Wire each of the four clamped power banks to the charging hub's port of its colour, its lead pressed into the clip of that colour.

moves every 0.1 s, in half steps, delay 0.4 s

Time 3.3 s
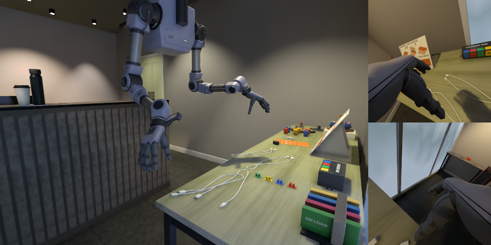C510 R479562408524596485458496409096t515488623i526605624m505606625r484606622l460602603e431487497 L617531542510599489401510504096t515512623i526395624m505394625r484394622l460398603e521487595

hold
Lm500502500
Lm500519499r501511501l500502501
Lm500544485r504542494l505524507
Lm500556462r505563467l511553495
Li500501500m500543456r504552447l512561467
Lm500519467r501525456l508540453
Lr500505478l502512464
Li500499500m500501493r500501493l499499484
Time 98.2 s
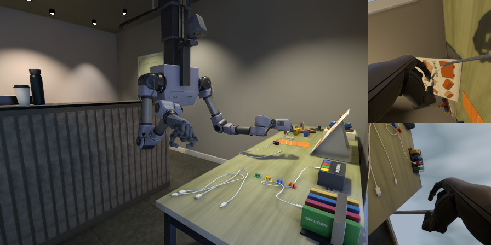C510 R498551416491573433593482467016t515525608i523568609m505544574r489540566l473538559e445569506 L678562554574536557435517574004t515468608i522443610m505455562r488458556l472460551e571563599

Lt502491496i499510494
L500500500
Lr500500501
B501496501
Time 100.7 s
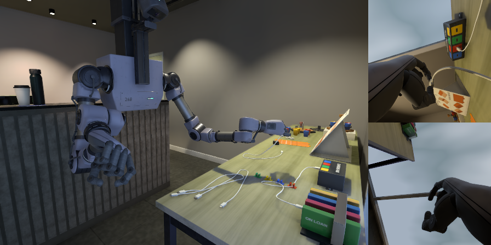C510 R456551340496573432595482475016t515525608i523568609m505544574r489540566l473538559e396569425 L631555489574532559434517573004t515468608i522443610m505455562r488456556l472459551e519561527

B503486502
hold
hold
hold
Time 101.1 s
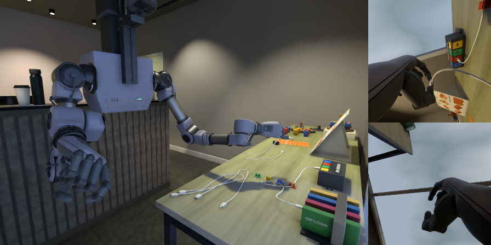C510 R449551325497573432596482477016t515525608i523568609m505544574r489540566l473538559e388569409 L622555477573532560433517572004t515468608i522443610m505455562r488456556l472459551e509561513

hold
hold
hold
hold
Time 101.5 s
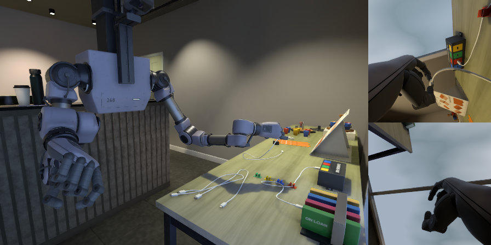C510 R448551322498573432596482477016t515525608i523568609m505544574r489540566l473538559e386569406 L620555475573532560433517572004t515468608i522443610m505455562r488456556l472459551e507561510

hold
hold
hold
hold
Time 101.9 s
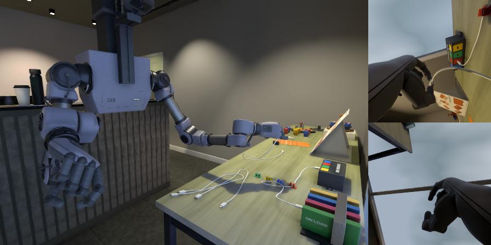C510 R448551322497573432596482477016t515525608i523568609m505544574r489540566l473538559e386569406 L620555475573532560433517572004t515468608i522443610m505455562r488456556l472459551e507561511

hold
hold
L485506496
L466512490498498501500
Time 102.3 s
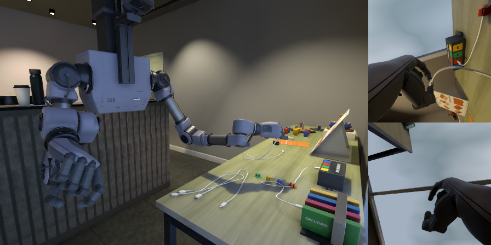C510 R448551322497573432596482477016t515525608i523568609m505544574r489540566l473538559e386569406 L620555475573532560433517572004t515468608i522443610m505455562r488456556l472459551e507561511

L440524481498494501500
L421532475498494501500
L406538471498494504500t503489496i499511493
L404538472498492504500t503487494i499513491
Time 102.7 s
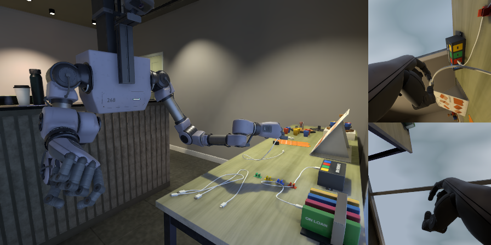C510 R448551322498573432596482477016t515525608i523568609m505544574r489540566l473538559e386569406 L619555475573532560433517572004t515468608i522443610m505455562r488456556l472459551e506561511

L403538470498492501500t503485493i499515490
L405538469498492501500t504483492i499517489
L408538470498492504500t504481491i499518487
L418538467498492504500t504479489i498520485
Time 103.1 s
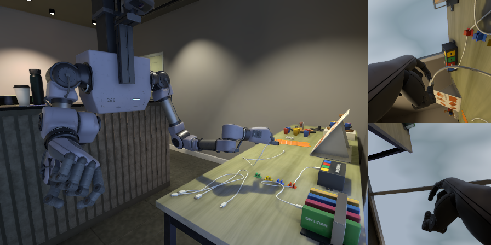C510 R448551322497573432596482477016t515525608i523568609m505544574r489540566l473538559e387569406 L603561470570534563430517569004t515468608i522443610m505455562r488456556l472459551e493567507

L454534459
L497532451498496501500
L541528440
L568528433
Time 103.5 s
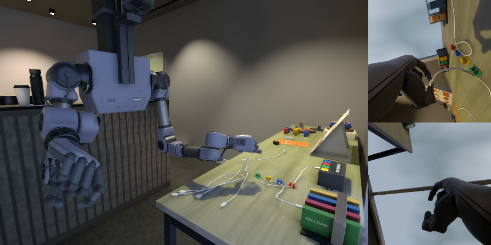C510 R448551322497573432596482477016t515525608i523568609m505544574r489540566l473538559e387569406 L582570463566536566426517565004t515468608i522443610m505455562r488456556l472459551e474571499

L577528436
L577530446
L574530473498502504500
L569530500495502506500
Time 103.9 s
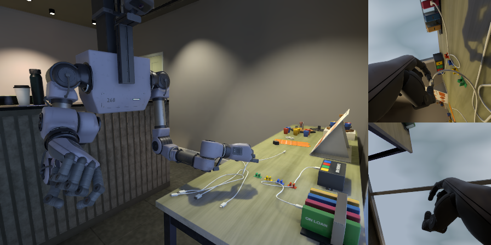C510 R448551322497573432596482477016t515525608i523568609m505544574r489540566l473538559e387569406 L579577453563537568423517562004t515468608i522443610m505455562r488456556l472459551e472570489

L566532524491502509500
L563532537490502507500
L555528540490500507500
L547528535490500510500
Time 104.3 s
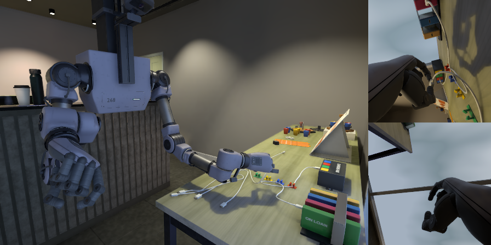C510 R448551322497573432596482477016t515525608i523568609m505544574r489540566l473538559e386569406 L595583442563538568423516562004t515468608i522443610m505455562r488456556l472459551e489564480

L539524531490500510500
L528522526490502510500
L517516520491502509500t504481491i499518487
L509510513495500506500t504486494i499514491r500500499
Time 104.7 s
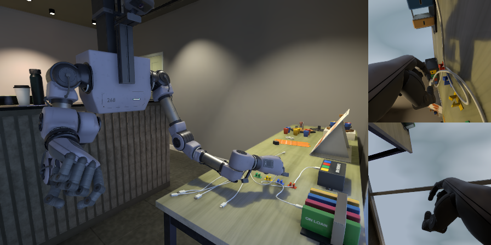C510 R448551322498573432596482477016t515525608i523568609m505544574r489540566l473538559e386569406 L608590448561545565423516561004t515468608i522443610m505455562r488456556l472459551e499561483

L503504505t503491496i499510493m500499499l500500499
hold
L500500500
Li499510494m500500501l500500501
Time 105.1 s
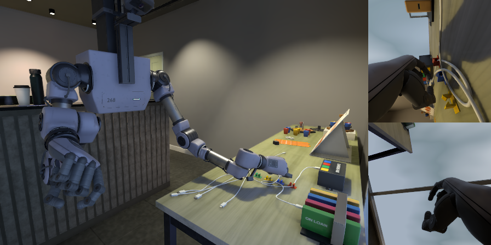C510 R448551322498573432596482477016t515525608i523568609m505544574r489540566l473538559e386569406 L615595454558554562422515560004t515468608i522443610m505455562r488456556l472459551e504560486

hold
hold
L502502499497498502500
L502502499493498507500
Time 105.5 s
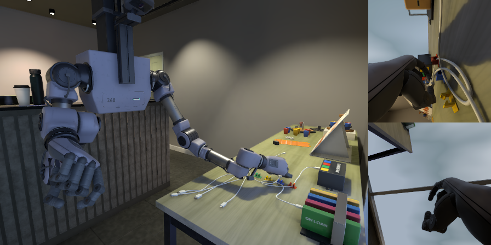C510 R448551322497573432596482477016t515525608i523568609m505544574r489540566l473538559e386569406 L615596455557555561421515560005t516469608i522443610m505454561r488457555l472459550e504559487

L503504498490496510500
L504508499488496511500
L504514499491496509500
L500518500495498503500
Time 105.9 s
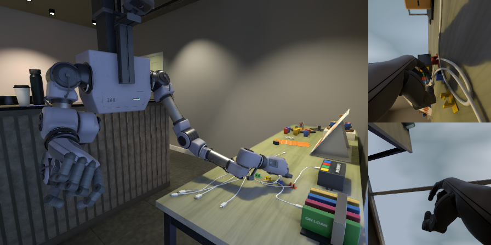C510 R448551322497573432596482477016t515525608i523568609m505544574r489540566l473538559e386569406 L615596455556556561421515560005t516469608i522443610m505454563r488457555l472459551e505559486

L499518498
L500514500
L504510502
L505508507t503488495i499512493r500500501
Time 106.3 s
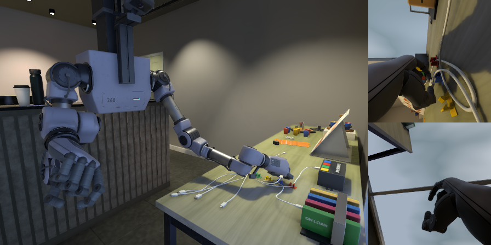C510 R448551322498573432596482477016t515525608i523568609m505544574r489540566l473538559e386569406 L616598454551564558419513556005t516469608i522443610m505454563r488457555l472459551e506558485

L510504510t503486494i499514491
L519500516500502500500t504484493i499515490
L532492517500506500500t503485493
L542488514500510500500t502490496i499510494m500500499r500500499l500500499
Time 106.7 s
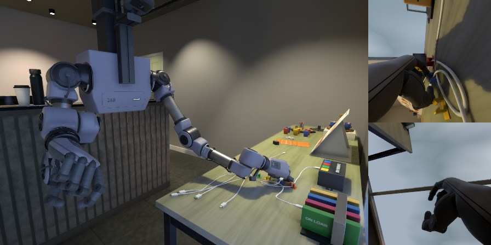C510 R448551322498573432596482477016t515525608i523568609m505544574r489540566l473538559e386569406 L617601454550564557418514556005t515468608i522443610m505454563r488457555l472459551e507558485

L548484513500516500500
L552484512500522500500
L555486515499526498500i499511493m500501501
L553488516499528498500t503487495i499513492r500500501l500500501
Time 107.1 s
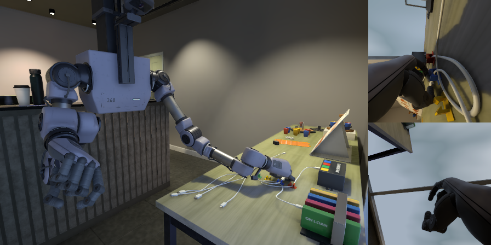C510 R448551322497573432596482477016t515525608i523568609m505544574r489540566l473538559e386569406 L620601457551565557419513558004t515468608i522443610m505454563r488456556l472459551e510556486

L540490516500524500500t503485493i499515490
L527494510500516500500t504483492i499516489
L512498504t504481490i499518487
L504500502498502501500t503485493i499514490m500499499r500500499
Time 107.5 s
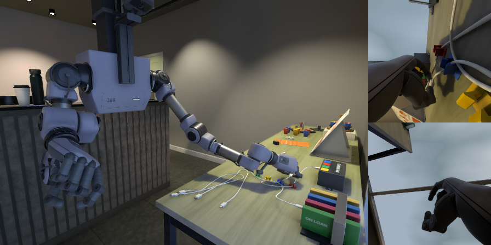C510 R448551322498573432596482477016t515525608i523568609m505544574r489540566l473538559e386569406 L632598459559564548429513569004t515468608i522443610m505455562r488457555l472459550e517552489

L500500500t502490496i499510494l500500499
hold
hold
hold
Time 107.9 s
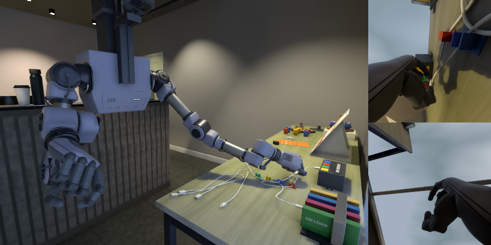C510 R448551322498573432596482477016t515525608i523568609m505544574r489540566l473538559e386569406 L639596462565564541438513578004t515468608i522443610m505455563r488457556l472459551e521549491

hold
hold
B498502498
B495505496
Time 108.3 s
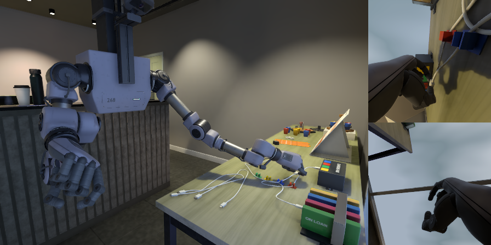C510 R448551322497573432596482477016t515525608i523568609m505544574r489540566l473538559e386569406 L639596462565565540438514578005t515468608i522443610m505454562r488457555l472459550e521549491

B492509493
B490512490
B487516487
B483519485
B480522482
B478525480
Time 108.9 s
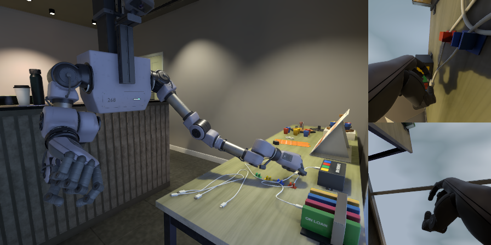C510 R446551325497573432595482476016t515525608i523568609m505544574r489540566l473538559e386569409 L638596462565565539439514578005t515468608i522443610m505454562r488457555l472459550e522549493

B476529477
B473532474
B470535472
B468538470
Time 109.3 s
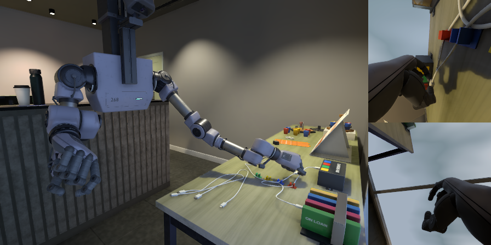C510 R440551334494573432594482472016t515525608i523568609m505544574r489540566l473538559e384569421 L638596462567565536443513581005t515468608i522443610m505454562r488457555l472459550e523549499

B466541467
B464543465
B462544465
B460547463
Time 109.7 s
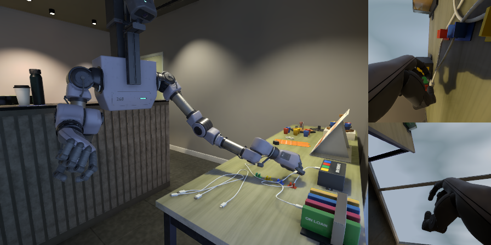C510 R431551350489573433592482465016t515525608i523568609m505544574r489540566l473538559e381569442 L639596463569565531449514585005t515468608i522443610m505454562r488457555l472459550e526549508

B459550460
B458551459
B457553458
B455554457
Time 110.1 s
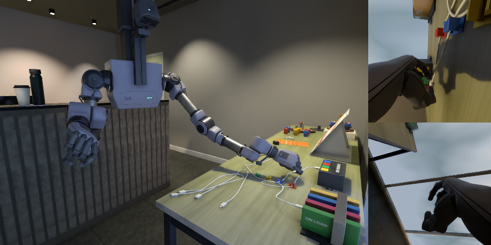C510 R421551373482573434588482456016t515525608i523568609m505544574r489540566l473538559e381569469 L639596465572565524458513590005t515468608i522443610m505454562r488457555l472459550e532549521

B454556456
B453557455
B452558454
B452558454
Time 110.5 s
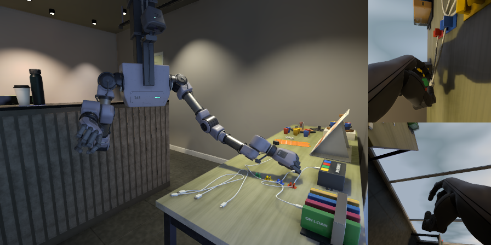C510 R412551402474573437582482445016t515525608i523568609m505544574r489540566l473538559e384569503 L639596466575565515469514594005t515468608i522443610m505454562r488457555l472459550e540549535

B452558454
B453558454
B453558454
B453557455
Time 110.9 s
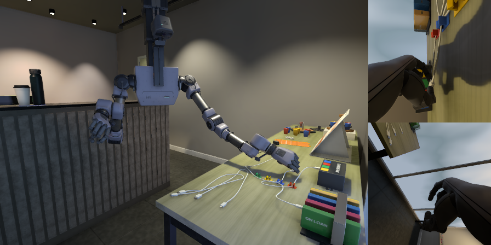C510 R406551436466573441574482435016t515525608i523568609m505544574r489540566l473538559e392569539 L640596468576565505482513598005t515468608i522443610m505454562r488457555l472459550e551549550

B453557455
B453557455
B453557455
Li499511493m500501501r500500501l500500501 B455554457
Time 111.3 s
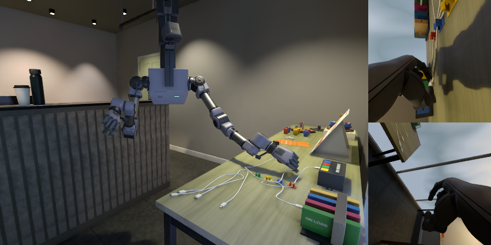C510 R405551471458573447564482425016t515525608i523568609m505544574r489540566l473538559e405569574 L641596470576565494496513599005t515468608i522443610m505454562r488457555l472459550e564549563

Li499510494 B456553457
B457552458
Li499511493 B459549461
Li499510494 B460548462
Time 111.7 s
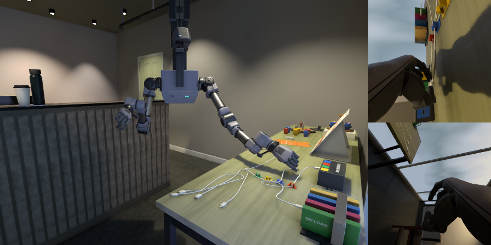C510 R409551504451573453553482417016t515525608i523568609m505544574r489540566l473538559e423569607 L643596472575565484510513599005t515468608i522443610m505454562r488457555l472459550e579549574

Li499511493 B462545464
Li499510494 B464542466
B465541467
Li499511493 B468538470
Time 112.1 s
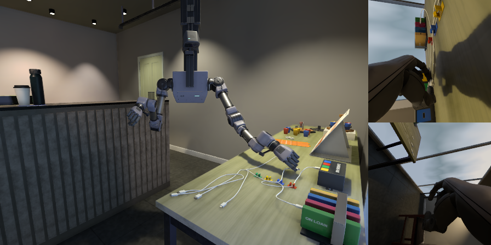C510 R416551534446573459542482411016t515525608i523568609m505544574r489540566l473538559e443569635 L644596472572565475522513597004t515468608i522443610m505455563r488457556l472459551e593549582

Li499510494 B471535472
B473532474
B475529476
B477526479
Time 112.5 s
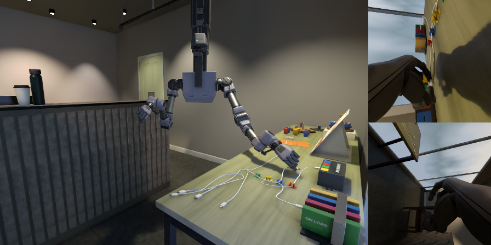C510 R425551559442573465532482407016t515525608i523568609m505544574r489540566l473538559e462569656 L645596473569565467532513594004t515468608i522443610m505455563r488457556l472459551e606549588

B480523481
Li499511493 B483520484
Li499510494 B486516487
B489513490
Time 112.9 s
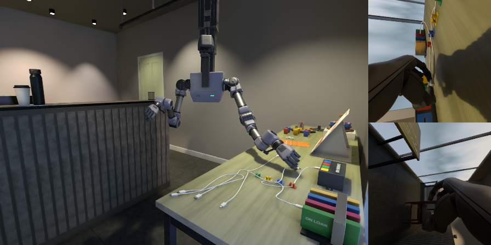C510 R433551576439573470525482405016t515525608i523568609m505544574r489540566l473538559e478569670 L646596474566565462539513591004t515468608i522443610m505455563r488457556l472459551e617549591

B492509493
B495506495
hold
hold
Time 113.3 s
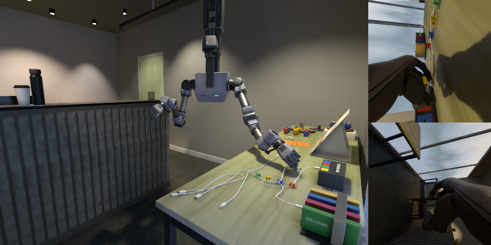C510 R439551587437573473520482404016t515525608i523568609m505544574r489540566l473538559e489569679 L646596474564565458544514589004t515468608i522443610m505455563r488457556l472459551e623549593

hold
L507492507498502497500
L522482517495506493500
L538468530491510487500
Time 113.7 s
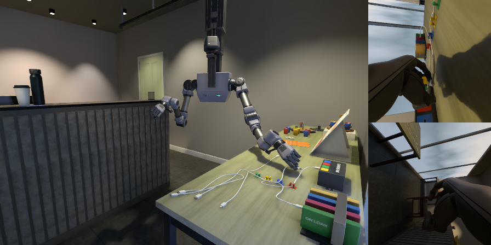C510 R441551591437573474518482403016t515525608i523568609m505544574r489540566l473538559e492569681 L647596474563565457545514588004t515468608i522443610m505455563r488457556l472459551e625549593

L552456539488512484500
L558456540491514484500i499511493
L557462533494514487500t503487494i499513491
L550486511503510500500t502488495i499512492
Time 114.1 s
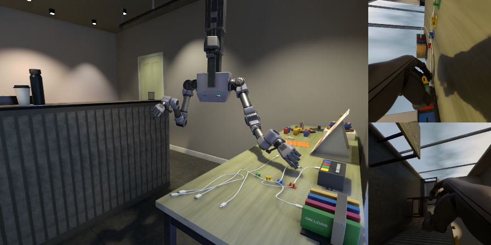C510 R441551590437573474519482403016t515525608i523568609m505544574r489540566l473538559e492569681 L648594475564563455548514587004t515468608i522443610m505455563r488457556l472459551e628551596

L543512492514506512500t502490496i499510493
L535528477517502517500i499511493
L532532473516500516500t502487495i499513492
L525528477510500510500t503485493i499515490
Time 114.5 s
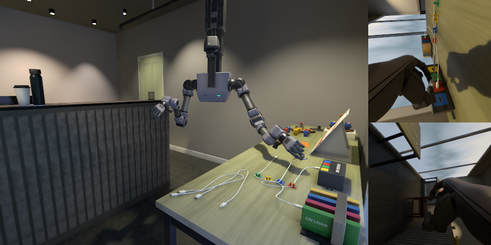C510 R441551591437573474519482403016t515525608i523568609m505544574r489540566l473538559e492569681 L660585483565552445557514581004t516468608i522443610m505455563r488457556l472459551e643555608

L517518483t503483492i499516489
L512510489t503484492
L507504493t502489496i499511493m500499499r500500499l500500499
L505500497t502491496
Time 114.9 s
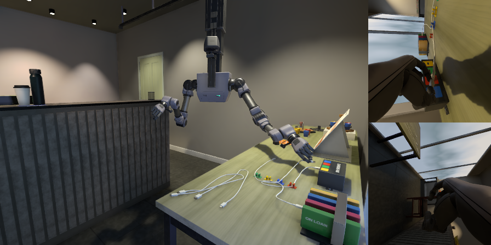C510 R441551590437573474518482403016t515525608i523568609m505544574r489540566l473538559e492569681 L668590480558564449558511581004t516468608i522443610m505455563r488457556l472459551e645550602

Li499510494
hold
hold
L502500499503500500500
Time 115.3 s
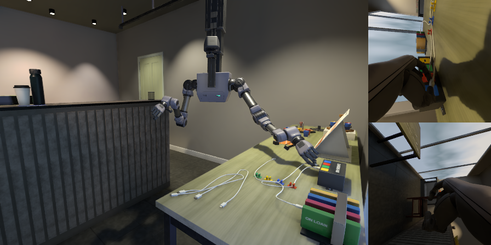C510 R441551590437573474518482403016t515525608i523568609m505544574r489540566l473538559e492569681 L671593477556566450558511581004t515468608i522443610m505455563r488457556l472459551e643547597

L505500497504502499500
L504498495504502499500
L503500498503500498500
L503500498502500499500
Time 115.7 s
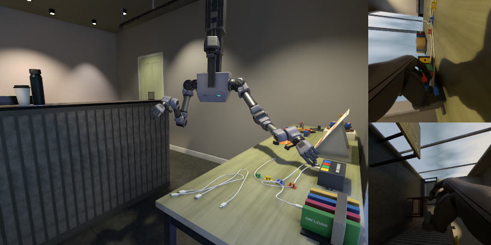C510 R441551590437573474518482403016t515525608i523568609m505544574r489540566l473538559e492569681 L671593477556566450558511581005t516469608i522443610m505454562r488457555l472459550e643547597

L503500498
L505498497
L507500495
L505500494
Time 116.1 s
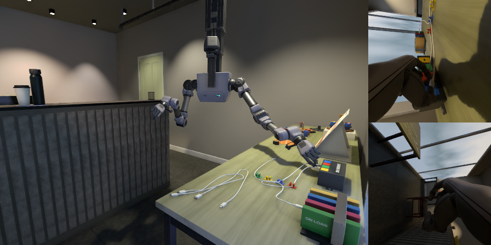C510 R441551590437573474518482403016t515525608i523568609m505544574r489540566l473538559e492569681 L672593476557567452559509581005t516469608i522443610m505454562r488457555l472459550e643546595

L504500495t502489496i499511493m500501501r500500501l500500501
Lt502487495i499512492
Lt503484493i499514490
Lt503482492i499516489
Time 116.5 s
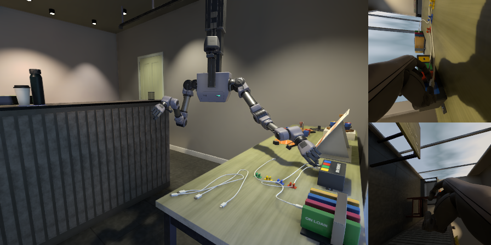C510 R441551591437573474518482403016t515525608i523568609m505544574r489540566l473538559e492569681 L673593476557567452559508580005t516469608i522444610m505454562r488457555l472459550e643545594

Lt504480491i499517488
Lt504479489i499519486
hold
hold
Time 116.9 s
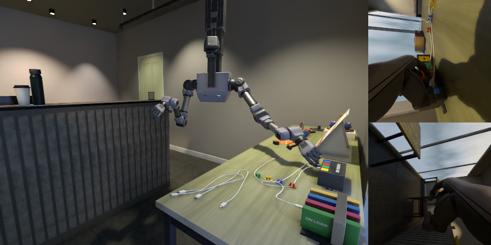C510 R441551591437573474518482403016t515525608i523568609m505544574r489540566l473538559e492569681 L673593475556567452559509580004t516469608i522444610m505455563r488457556l472459551e642544593

hold
hold
L501500494
hold
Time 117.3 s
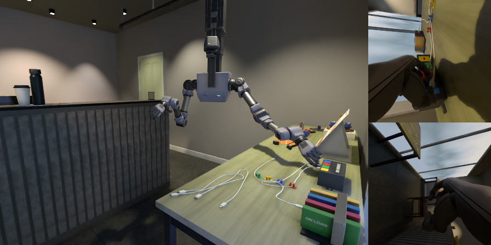C510 R441551591437573474518482403016t515525608i523568609m505544574r489540566l473538559e492569681 L673593475556567452559509580004t515469608i522444610m505455563r488457556l472459551e643544594

hold
L502500496
hold
L504498495
L506498491
L511496488
L512496486
L512498486
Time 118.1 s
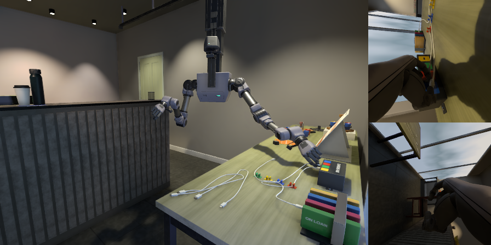C510 R441551591437573474518482403016t515525608i523568609m505544574r489540566l473538559e492569681 L673593475556567452559509580004t516469608i522444610m505455563r488457556l472459551e642544593

L512502489
L513502491
L515502490
L516504488
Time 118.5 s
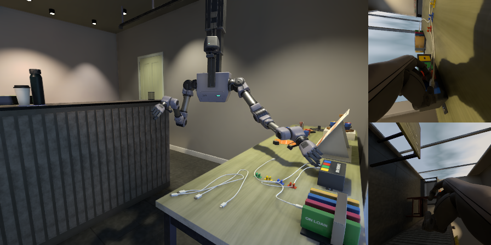C510 R441551591437573474518482403016t515525608i523568609m505544574r489540566l473538559e492569681 L674592474556567452559509580004t516469608i522444610m505455563r488457556l472459551e642543592

L502496496500500500500
L503496498
L503498498500498497500
L505498497
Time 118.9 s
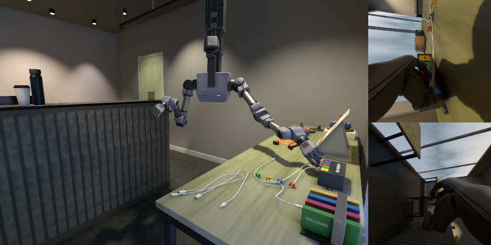C510 R441551591437573474518482403016t515525608i523568609m505544574r489540566l473538559e492569681 L674593474556567451559509580005t516470608i522445609m505455563r488457556l472459551e642541591

hold
hold
L502498499500500500500
hold
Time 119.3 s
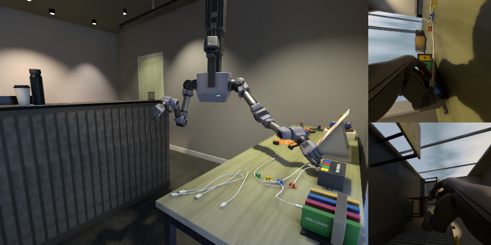C510 R441551591437573474518482403016t515525608i523568609m505544574r489540566l473538559e492569681 L674593474556567451559509580005t516470608i522444609m505455563r488457556l472459551e642542591

hold
hold
hold
hold
